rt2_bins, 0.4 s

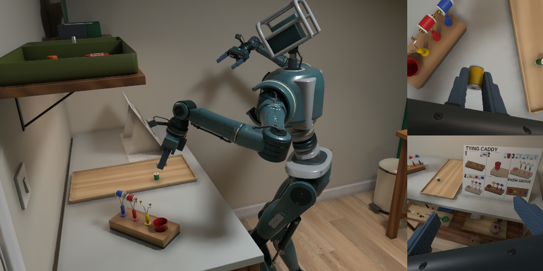R 446 -269 1234, 43 80 -42, 90 -40 16, 110. L 316 554 1035, 40 16 -90, 38 -92 0, 20. Base. Camera -316 1412 1536, 45 -82 -36, -88 -46 -4

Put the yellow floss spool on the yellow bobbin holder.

0 128 128 128 128 128 128 0 96 163 129 143 90 85 254 128 128 128
